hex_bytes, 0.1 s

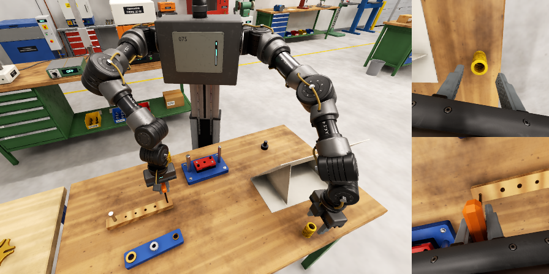R -178 653 447, 0 100 0, -93 0 -36, 17. L 384 673 320, -1 100 0, 11 0 -99, 55. Base. Camera 1624, -1 64 76, 100 1 0

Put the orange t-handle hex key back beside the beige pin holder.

7FF7FB82A800800800FFF800800800800800800809800800800
